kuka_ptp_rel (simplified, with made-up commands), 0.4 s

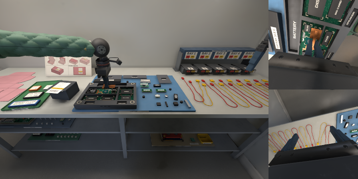R joints 6 110 16 119 -62 98 -147, 524 -511 1104, 0 0 -100, 0 100 0, 110. L joints 117 46 -109 116 -73 82 -24, 672 161 938, 0 0 -100, -100 0 0, 9. Torso joints 478. Head 0 33. Camera 148 -3 1257, 83 0 -56, 0 -100 0

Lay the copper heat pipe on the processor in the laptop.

R: PTP_REL {A1 0.03, A2 -0.18, A3 -0.14, A4 -0.07, A5 -0.14, A6 0.03, A7 -0.12}
L: PTP_REL {A1 -0.79, A2 3.85, A3 -1.53, A4 -0.66, A5 -2.04, A6 0.15, A7 -4.28}
L: GRIP(0.0)
